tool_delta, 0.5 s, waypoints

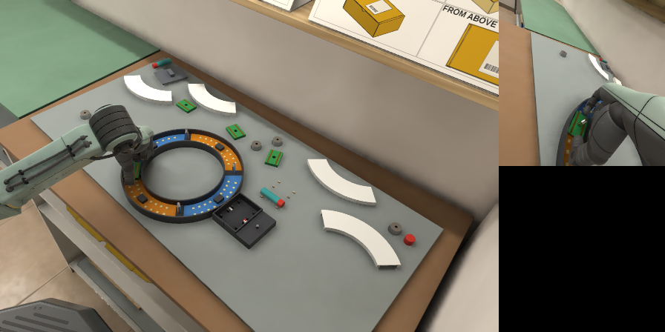R -247 719 668, 0 100 -3, -4 3 100, 31, tips 21 22 134, 21 91 135, 8 54 76, -14 52 68. Base. Camera 1510, 4 72 69, 100 -5 0

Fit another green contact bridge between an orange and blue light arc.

R491521460500503521501t500498500i499501500m500498513r500497510 B500500500
